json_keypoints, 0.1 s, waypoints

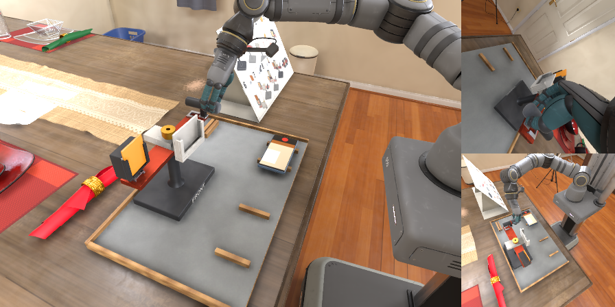R 570 10 191, 23 -3 -97, 13 99 0, 20, tips 12 21 104, 17 54 105, 3 54 105. Base. Camera 367 526 515, 23 -73 -64, -95 -31 2
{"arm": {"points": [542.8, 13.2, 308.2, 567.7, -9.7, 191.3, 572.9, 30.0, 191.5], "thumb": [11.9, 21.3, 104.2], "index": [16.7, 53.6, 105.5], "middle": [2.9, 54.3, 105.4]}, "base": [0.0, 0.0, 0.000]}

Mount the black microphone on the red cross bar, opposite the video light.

{"arm": {"points": [544.5, 13.1, 302.8, 569.8, -2.4, 185.8, 573.4, 22.9, 186.0], "thumb": [14.7, 44.9, 95.9], "index": [16.6, 36.5, 99.2], "middle": [3.4, 45.3, 101.9]}, "base": [-0.9, 0.1, 0.000]}
